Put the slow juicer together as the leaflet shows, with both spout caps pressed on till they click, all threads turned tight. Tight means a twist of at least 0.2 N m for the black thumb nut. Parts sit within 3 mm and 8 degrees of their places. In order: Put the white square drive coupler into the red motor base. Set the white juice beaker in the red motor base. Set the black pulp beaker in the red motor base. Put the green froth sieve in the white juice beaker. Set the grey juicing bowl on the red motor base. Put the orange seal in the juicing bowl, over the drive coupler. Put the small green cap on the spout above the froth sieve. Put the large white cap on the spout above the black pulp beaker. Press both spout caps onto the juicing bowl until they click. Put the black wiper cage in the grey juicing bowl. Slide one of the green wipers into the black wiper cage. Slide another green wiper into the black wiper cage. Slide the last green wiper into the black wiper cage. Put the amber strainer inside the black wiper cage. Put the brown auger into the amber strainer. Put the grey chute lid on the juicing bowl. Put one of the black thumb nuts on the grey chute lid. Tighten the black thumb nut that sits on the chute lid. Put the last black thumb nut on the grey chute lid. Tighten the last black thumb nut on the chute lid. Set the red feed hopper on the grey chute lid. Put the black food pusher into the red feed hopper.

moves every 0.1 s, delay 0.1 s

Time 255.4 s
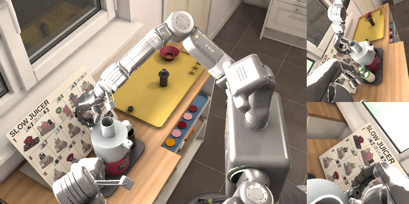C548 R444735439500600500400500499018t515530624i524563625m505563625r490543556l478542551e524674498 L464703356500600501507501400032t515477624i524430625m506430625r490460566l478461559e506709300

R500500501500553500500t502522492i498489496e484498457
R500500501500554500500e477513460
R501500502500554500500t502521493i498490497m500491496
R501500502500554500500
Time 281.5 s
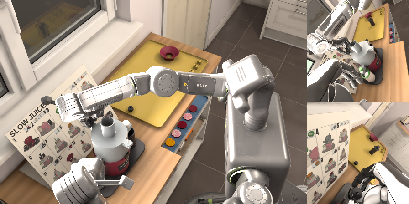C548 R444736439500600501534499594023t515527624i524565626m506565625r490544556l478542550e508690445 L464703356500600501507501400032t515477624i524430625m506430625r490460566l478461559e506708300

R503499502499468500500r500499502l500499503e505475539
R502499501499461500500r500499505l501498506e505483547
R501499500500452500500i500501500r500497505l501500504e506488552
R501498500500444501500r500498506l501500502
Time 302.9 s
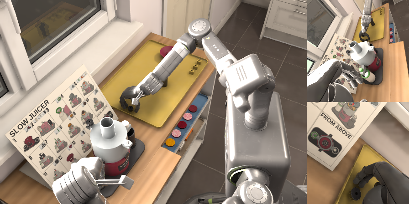C548 R476786500500600500414500551042t515518624i524575626m506575625r490540566l479539560e552710538 L464703356500600500507500400032t515477624i524430625m506430625r490460566l478461559e506709300

hold
Rt500505500i500494499m500495500
hold
Rt500505500i500495500m500495500
Rt500504500i500496500m500495500
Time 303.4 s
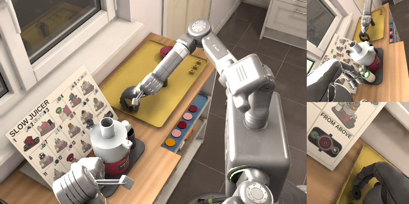C548 R476786500500600500414500551034t515522624i524571625m506572625r490540566l479539560e552710538 L464703356500600501507500400032t515477624i524430625m506430625r490460566l478461559e506708300

Ri500496500m500495500
Rt500503500i500495500m500495500
Rt500503500i500496500m500495500
Rt500504500i500496500m500495500
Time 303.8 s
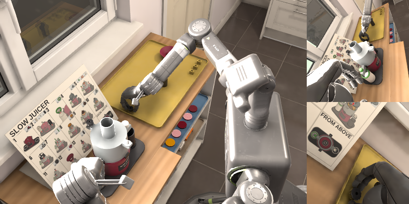C548 R476786500500600500414500551025t515526624i524566625m506566625r490540566l479539560e552710538 L464703356500600501507500400032t515477624i524430625m506430625r490460566l478461559e506709300

Rt500499500i501500500m500495500
R501498499t500505499i500498500m500498499r500500499l500500499
R504490495500498500500t501513497i499495499m500496498r500500497l501500498
R508479490500496500500i499495498m500496497l501500497
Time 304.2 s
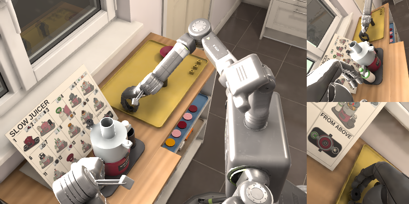C548 R476786499500600500414500551022t515526624i524564625m506562626r490540566l479539560e552709538 L464703356500600501507500400032t515477624i524430625m506430625r490460566l478461559e506709300

R515469481500492500500t501509498m500496498r500500497e509488502
R520463473500489500500t501510497m500495498r500500497l501500497e510486503
R521459466500488500500t501511497i499495499r500500497e507484500
R519459464500488500500t501513497i499494499r500500497l500500498e502485498
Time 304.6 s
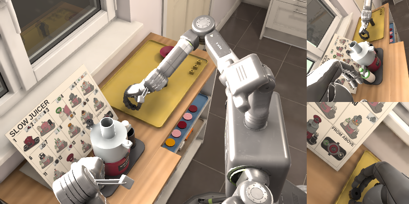C548 R480775493499600500409500542020t515528624i524563625m506563625r490540562l479539556e556706539 L464703357500600501507500400032t515477624i524430625m506430625r490460566l478461559e506708300

R513465467500486500500t501514496i499493498m500494497r500500497l500500498e499484496
R508472471500483499500t501515496i499492498m500493497l500500498e499488497
R504475474500481499500t501516495i498490497m500491496r500501498l500501498e499489497
R502477474500480500500m500492497
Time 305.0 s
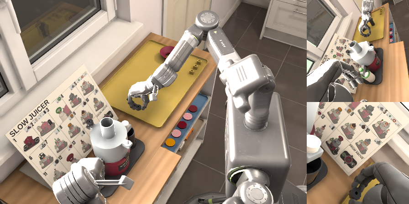C548 R486761479499600500403499523019t515529624i524564625m506563625r491540559l479539553e556700538 L464703356500600501507501400032t515477624i524430625m506430625r490460566l478461559e506709300

R500477472500480500500l500501499
R499476470499480500500r499501499l500501499
R498475469499480500500t501514497i499492498m500493498
R498475470500480500500t500512497i499493498m500494498r500501499l500501499
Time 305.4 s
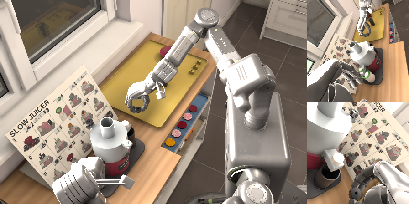C548 R486752468500600500400500495019t515529624i524563625m506562625r490541557l479540552e554695536 L464703356500600500507500400032t515477624i524430625m506430625r490460566l478461559e506708300

R499475469500480500500t500511497r500501499l500501499e488485489
R499475469499480500500r500502499e489486490
R499475469499480500500t501512497e487487488
R499475470499480500500e487488488
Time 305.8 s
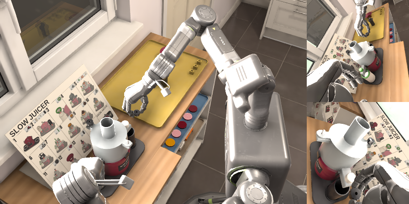C548 R485742455500600500406500467020t515528624i524563625m506562625r490542556l478542551e549690532 L464703356500600500507500400032t515477624i524430625m506430625r490460566l478461559e506709300

R499475470500480500500
R499476471500480500500
R499479472500479500500
R498483475499480500500t501513497
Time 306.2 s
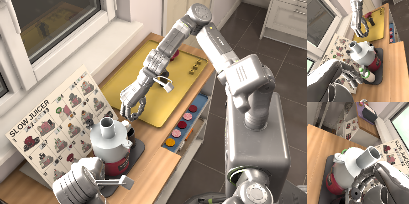C548 R484732443500600500418500442020t515528624i524563625m506562625r490543556l478542551e543685526 L464703356500600501507500400032t515477624i524430625m506430625r490460566l478461559e506709300

R498487478499481500500
R498491476499482500500t502512497
R495499468500485500500e476499479
R492505460500488500500e472497472
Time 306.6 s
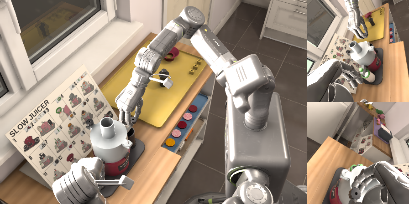C548 R483727433500600499437500422020t515528624i524563625m506562625r490543556l478542551e535685521 L464703356500600501507500400032t515477624i524430625m506430625r490460566l478461559e506709300

R492509465500491501500t501513496
R494510476499494501500
R498507490t501514496
R500502498499499500500
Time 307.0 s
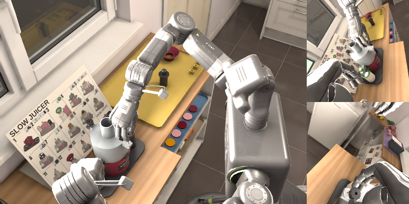C548 R479730419500600500449500414019t515528624i524563625m506562625r490543556l478542551e525685511 L464703356500600501507501400032t515477624i524430625m506430625r490460566l478461559e506708300

hold
hold
hold
hold
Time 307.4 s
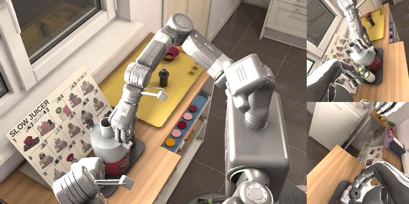C548 R479731418500600499450499414019t515528624i524563625m506562625r490543556l478542551e525686510 L464703356500600501507501400032t515477624i524430625m506430625r490460566l478461559e506708300

hold
R502499502
hold
hold
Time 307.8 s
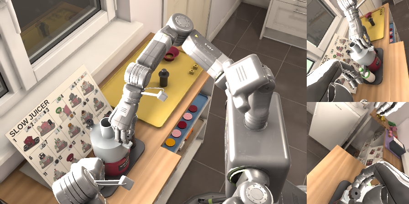C548 R479731418501600499450499414019t515528624i524563625m506562625r490543556l478542551e525686510 L464703356500600501507501400032t515477624i524430625m506430625r490460566l478461559e506708300

hold
R499500500
R498502499501500500500
R499503499
R500503500
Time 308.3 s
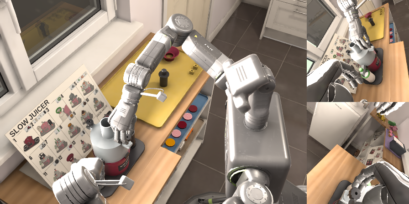C548 R478732418501600500450500414019t515528624i524563625m506562625r490543556l478542551e524686510 L464703356500600501507501400032t515477624i524430625m506430625r490460566l478461559e506708300

R501503501
R501503501
hold
hold
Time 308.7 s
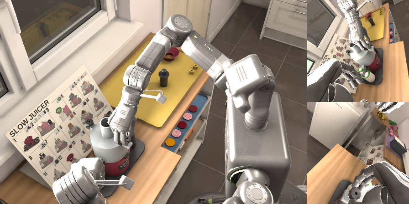C548 R478733418501600500450500414019t515528624i524563625m506562625r490543556l478542551e524687510 L464703356500600501507501400032t515477624i524430625m506430625r490460566l478461559e506708300

hold
R501501501
R501503501
R501504501
R501503501
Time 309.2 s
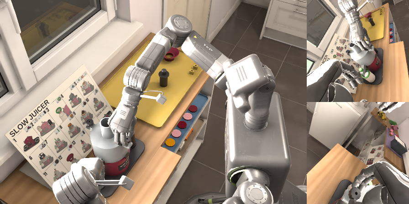C548 R478734418501600500450500414019t515528624i524563625m506562625r490543556l478542551e524687510 L464703356500600501507501400032t515477624i524430625m506430625r490460566l478461559e506708300

hold
R501500501t500512497i499494498m499495498
hold
hold
R501500501500508500500t501518495i499491498m500493498
